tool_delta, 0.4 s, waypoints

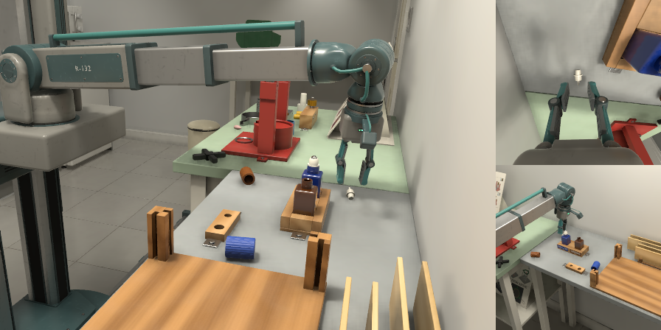R 220 298 826, 1 99 17, -100 0 6, 33. Camera 345, 1 33 95, 100 -4 0

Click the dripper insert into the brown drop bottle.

R500499527500500499499
